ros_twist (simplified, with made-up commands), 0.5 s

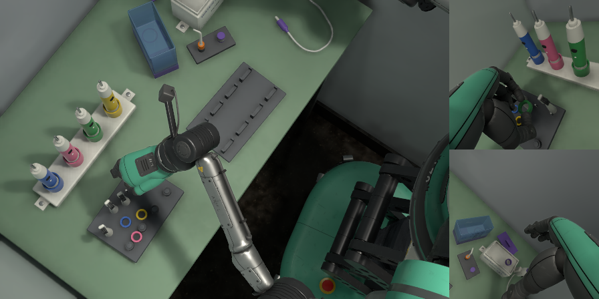R 574 -223 354, 0 0 -100, 100 0 0, 96, tips 15 -12 123, 21 106 124, 4 106 125, -13 107 122, -28 104 102. L 594 159 125, 11 -7 -99, -71 -71 -3, 9, tips 17 -29 106, 18 -63 108, 6 -43 68, -10 -41 61, -21 -40 55. Base. Camera 344 348 1309, 9 -24 -97, -91 -42 2

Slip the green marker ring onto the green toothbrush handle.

right_twist: {linear: {x: 0.000, y: 0.000, z: 0.000}, angular: {x: 0.00, y: 0.00, z: 0.00}}
right_gripper: {position: 0.096}
right_thumb: {thumb_x: 0.000, thumb_y: 0.000, thumb_z: 0.000}
right_index: {index_x: 0.000, index_y: 0.000, index_z: 0.000}
right_middle: {middle_x: 0.000, middle_y: 0.000, middle_z: 0.000}
right_ring: {ring_x: 0.000, ring_y: 0.000, ring_z: 0.000}
right_little: {little_x: 0.000, little_y: 0.000, little_z: 0.000}
left_twist: {linear: {x: 0.096, y: -0.032, z: 0.089}, angular: {x: 0.00, y: 0.01, z: -0.68}}
left_gripper: {position: 0.007}
left_thumb: {thumb_x: 0.000, thumb_y: 0.000, thumb_z: 0.000}
left_index: {index_x: 0.000, index_y: 0.000, index_z: 0.000}
left_middle: {middle_x: 0.000, middle_y: 0.000, middle_z: 0.000}
left_ring: {ring_x: 0.000, ring_y: 0.000, ring_z: 0.000}
left_little: {little_x: 0.000, little_y: 0.000, little_z: 0.000}
cmd_vel: {linear: {x: 0.000, y: 0.000}, angular: {z: 0.000}}
